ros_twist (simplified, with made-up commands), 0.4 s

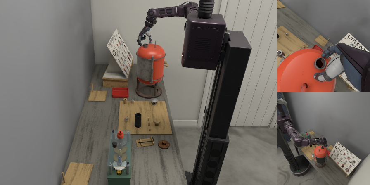R 378 -491 395, -31 9 -94, 92 29 -28, 54, tips 13 8 104, 20 71 105, 5 78 106, -8 34 55, -18 33 50. Base. Camera 135 1104 983, 15 -84 -52, -98 -19 3

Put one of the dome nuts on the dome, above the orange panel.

twist: {linear: {x: 0.001, y: -0.001, z: 0.055}, angular: {x: 0.00, y: 0.00, z: 0.00}}
gripper: {position: 0.051}
thumb: {thumb_x: 0.000, thumb_y: 0.000, thumb_z: 0.000}
index: {index_x: 0.000, index_y: 0.000, index_z: 0.000}
middle: {middle_x: 0.000, middle_y: -0.016, middle_z: 0.000}
ring: {ring_x: 0.000, ring_y: 0.000, ring_z: 0.000}
little: {little_x: 0.000, little_y: 0.000, little_z: 0.000}
cmd_vel: {linear: {x: 0.000, y: 0.000}, angular: {z: 0.000}}
